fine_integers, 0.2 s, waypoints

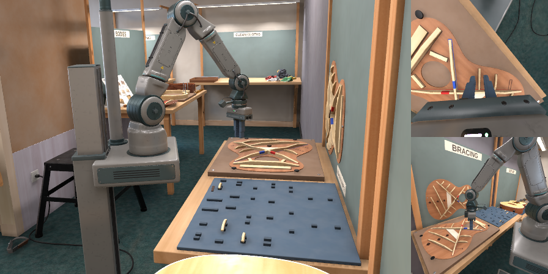R 439 145 102, 0 0 -100, -53 85 0, 18. Base. Camera 134 -1399 482, 10 97 -24, 99 -11 -3
43940,14540,10212,-8717,30134,38,1826,0,0,0

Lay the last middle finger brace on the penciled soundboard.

42482,9247,10446,-9632,29853,41,1826,0,0,0
